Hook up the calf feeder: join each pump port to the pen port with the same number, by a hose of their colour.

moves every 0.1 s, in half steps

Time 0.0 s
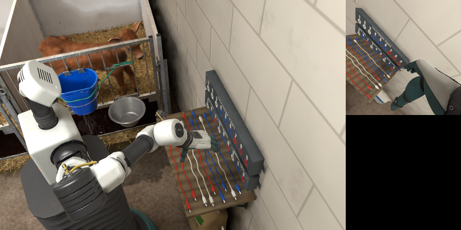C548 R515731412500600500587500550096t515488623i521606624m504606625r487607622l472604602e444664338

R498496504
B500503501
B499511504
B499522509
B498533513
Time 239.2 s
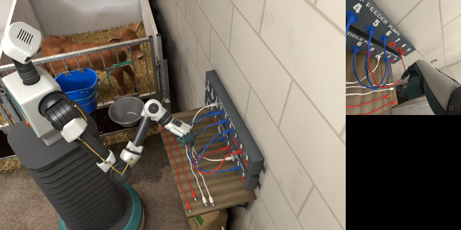C548 R506779455519593468593472474011t515528624i515565625m506544574r490540566l478539559e431788430

R502516426465492516500
R504518428465496518500
R506520426465498520500
R508526426465500520500
R510530424465498518500
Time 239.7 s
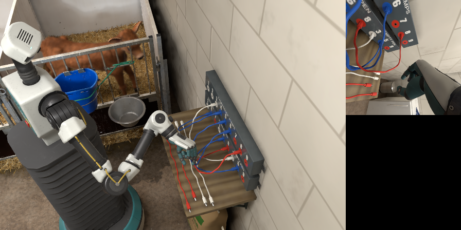C548 R507785435506581441597482485011t515528624i515565625m506544574r490540566l478539559e432776409

R514540425465494518500
R518546429469488516500
R521556447477480517500
R524562467487472515500
R531568490495464514500
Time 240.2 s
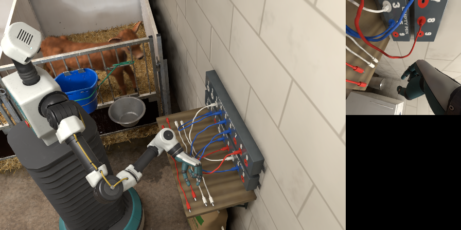C548 R511796419503566425600494499011t515528624i515565625m506544574r490540566l478539559e429766397

R536570504503464510500
R548576511508468508500
R559578511508476504500
R559568513506486500500
R551554517504494498500
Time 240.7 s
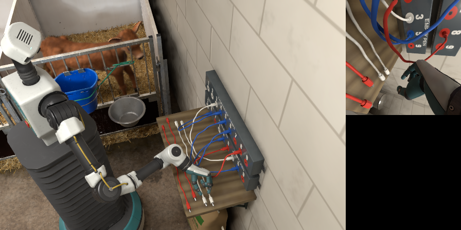C548 R525816419517569430597501524011t515528624i515565625m506544574r490540566l478539559e426776404

R537536516
R523522513
R510508509
hold
R498498502500498500500
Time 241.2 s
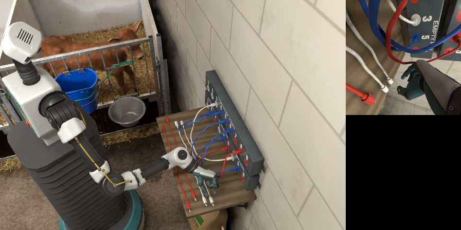C548 R531822421518570431597500525011t515528624i515565625m506544574r490540566l478539559e427782413

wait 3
Ri499499500
hold
hold
R500498502
hold
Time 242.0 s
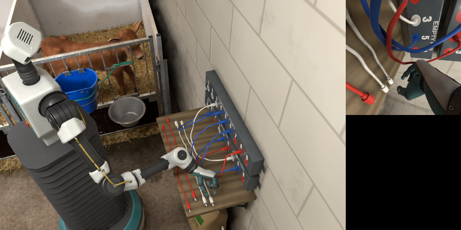C548 R531822421518570431597500526011t515528624i515564626m506544574r490540566l478539559e427782413

hold
R498496502
R498500502
R500518502i499500499
R500536500498498500500
R502540500
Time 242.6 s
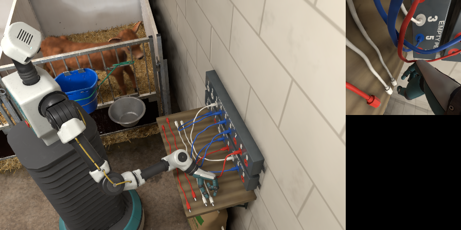C548 R531827421519569431596500527010t515528624i515564625m506544575r490540566l478539559e426784415

R504532502i499501500
R508516504
R510504505
R512496505
R510496505i499501501
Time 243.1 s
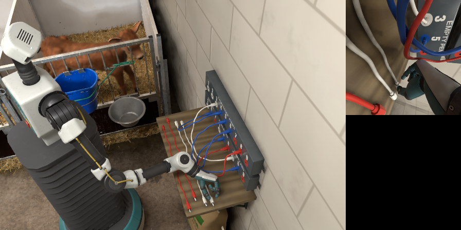C548 R533831422519569431596500527011t515528624i515565625m506544575r490540566l478539559e427786419

R502500502
R492506500
R488514499
R492518500
R496512502
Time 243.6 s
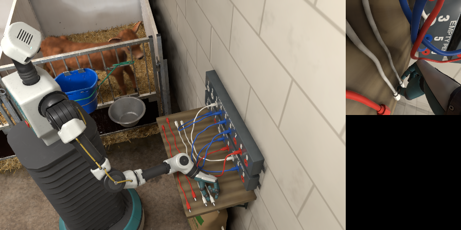C548 R533833422520569430596500527011t514528624i515565626m506544574r490540566l478539559e426787420

Ri500499499
hold
Rt501504501i501493500
Rt501504500i501495500
Rt501505500i501494500
Rt501506499i501491499
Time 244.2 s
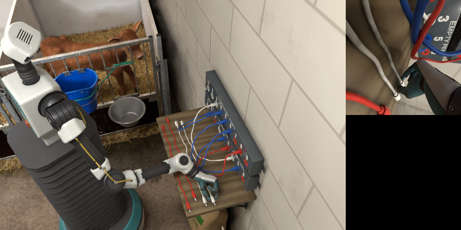C548 R533833422520569430596499527007t514532625i515564626m506544574r490540566l478539559e426787420

Rt501505500
Rt500504500i501490499
Rt501500500i501493498
Rt501512495i503481493m500500498r500500499l501500499
Rt503524490i506470487m500500497r500500497l501500497
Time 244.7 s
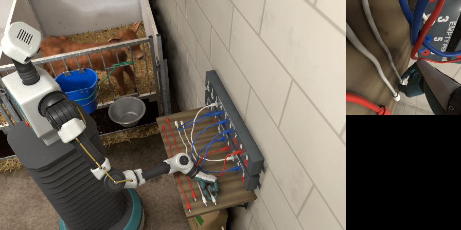C548 R533833422520569430596499527003t515535625i515562627m506544574r490540566l478539559e426787420

Rt504532484i507464481m500500497
Rt504530485m500500497r500500497l501500497
Rm500500497r500500497
Rt504529486m500500497l500500498
Rm500500497r500500497l500500498
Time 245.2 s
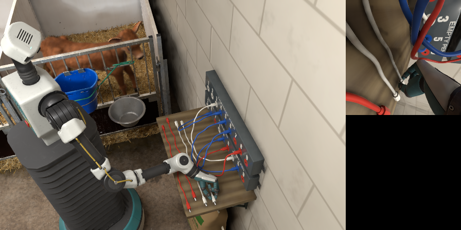C548 R533833422520569430596499527000t515538623i515561626m506544568r490540560l479539554e426787420

hold
Rm500500497r500501497l500501498
R494496496
R490478493502500502500m500500497r500501498
R475458489500496500500i507464481m500500497r500501499l500501499
R449440487498490500500t503522491i505470487r500501499
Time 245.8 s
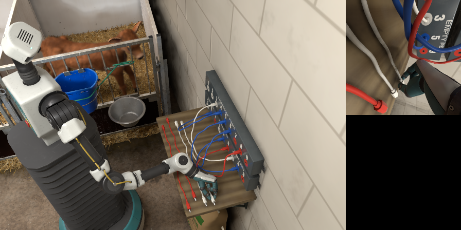C548 R532831421520570431596499527000t515537623i516560626m506545565r490541557l479540552e425785415

R420442490492486504500t502514495i503478492m500501498r500501498l500501499
R400454495486482507500t502517494i504477491l500501499
R397460517482480505500t502521492i505473489r499501499
R407458547482478503500t503525490i504470487
R426452574486480499500t504528488i502468484
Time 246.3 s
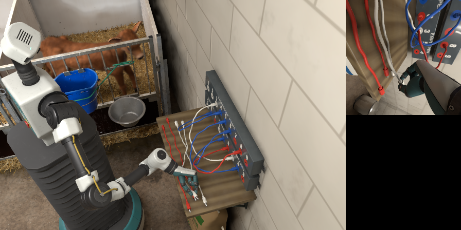C548 R511819421529563428591505541001t514536624i518559627m506546562r490542555l478542551e417769392

R441448589488480501500t505531486i505466482r500501500
R451446596492478504500t505533484i507465481
R459446598492474508500t505530486i506468483
R463448598493472510500t504522492i504475489
R465448602497470512500t503515495i503481493
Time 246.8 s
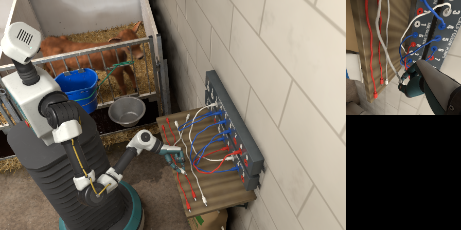C548 R497805446543558431579512560002t514535624i516558626m506546562r490543556l478542551e408786405

R467446602499468512500t503516495
R469446600499466512500
R471448599499464512500
R473448599501462512500
R477448597503460510500
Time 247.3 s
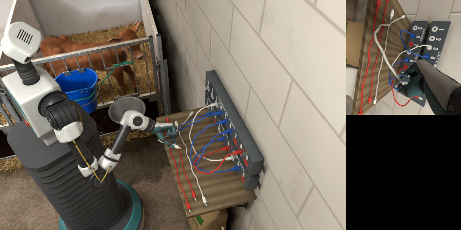C548 R490793471555564446556519580002t514534624i518558627m506546562r490543556l478542551e404801436

R479448593506460508500t503519494i501480492
R481450589508460508500t504522492i502477490
R485452585508462506500t503521492i503479491
R491452588508460504500t503522491i504477490
R499452592508460504500t503521492i504479491
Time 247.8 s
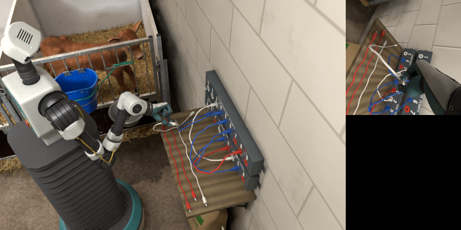C548 R487781494566569471525517595002t514535624i517558626m506546562r490543556l478542551e408801462

R515454593506462506500t503518494i502480492
R531456594502464506500t503516495i498482493
R549462591500464504500t506519493i497479490
R563466587498466502500t507523491i501475489
R574480578498468502500t507526489i502472487
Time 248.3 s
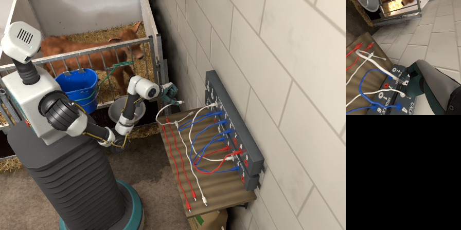C548 R496772518569572493493516598001t513535624i520558626m506546562r490543556l478542551e425791477

R580494572498470502500t507529487i501470484
R585518559498476502500t508532485i505467482
R588540541498484500500t507534484i507465481
R583552526500490500500
R569550518
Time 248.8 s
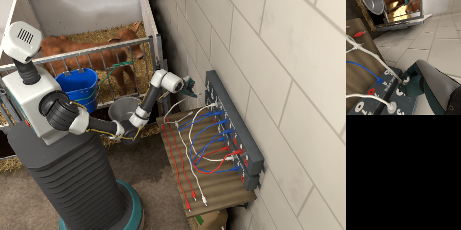C548 R518777532567574504474518595002t514535624i516558626m506546562r490543556l478542551e438781478

R552538511
R532526508
R516512503
Rt505527488i505472487
Rt504519493i503480492
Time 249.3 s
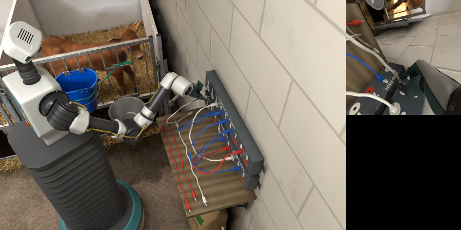C548 R526784534567574505474517595002t514535624i516558626m506546562r490543556l478542551e441779478

R498498500t504517494i503483493
hold
hold
R496496500
hold
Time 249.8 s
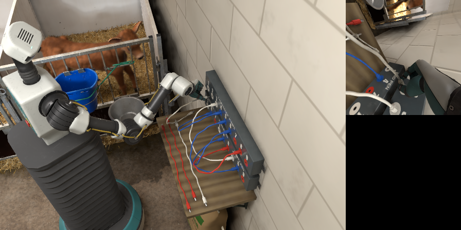C548 R526784534568574505474517595002t515535624i517559626m506546562r490543556l478542551e441779478

hold
R502496500500502496500
R508496502502504492500
R512496505502504492500
R510496505
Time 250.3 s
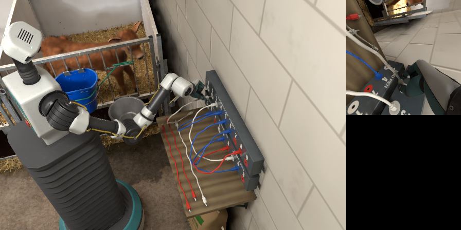C548 R528784534570571504477517596002t515535624i517559626m506546562r490543556l478542551e440780478

R508496504t502517494
R504496502
hold
hold
hold
hold
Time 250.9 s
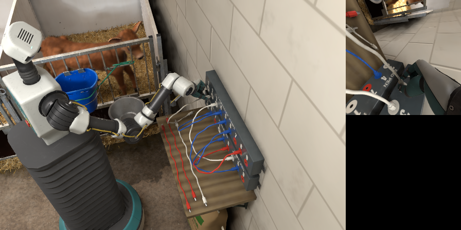C548 R530784535571571504477517596002t515535624i517559626m506546562r490543556l478542551e441779479

hold
R496496500
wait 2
R500496502
R506496502t501517494i502481493
R508496504
R510496503t501518494i503480493
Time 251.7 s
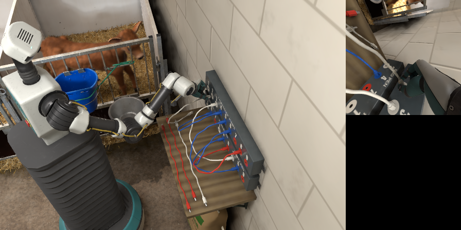C548 R530784535570571504477517596002t515535624i516559626m506546562r490543556l478542551e442778479

R512496503t501521492i504476490
R514496503t501525490i504473488
R512496503t501528488i503471486
Rt503531486i506468484
Rt503534484i507465482
